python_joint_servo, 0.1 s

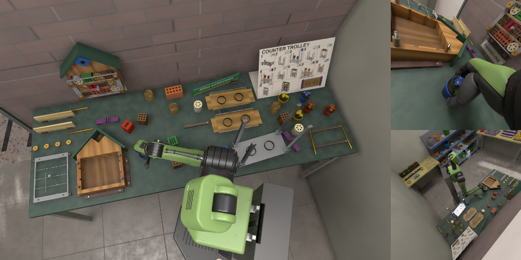R joints -5 16 108 -69 27, 460 -267 43, 0 0 -100, 94 -35 0, 54, tips 16 13 124, 24 82 126, 7 81 126, -10 40 66. Torso joints 747. Base. Camera 92 81 1381, 9 -37 -92, -97 -22 -1
arm.servo_j([-0.080, 0.273, 1.890, -1.209, 0.464])
arm.gripper.move(0.054)
arm.move_thumb(0.016, 0.013, 0.124)
arm.move_index(0.024, 0.082, 0.126)
arm.move_middle(0.007, 0.081, 0.126)
arm.move_ring(-0.010, 0.040, 0.066)
torso.move(0.747)
base.move(0.000, 0.000, 0.000)

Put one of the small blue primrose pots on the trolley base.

arm.servo_j([-0.080, 0.272, 1.890, -1.209, 0.463])
arm.gripper.move(0.045)
arm.move_thumb(0.015, 0.017, 0.124)
arm.move_index(0.024, 0.077, 0.126)
arm.move_middle(0.007, 0.075, 0.126)
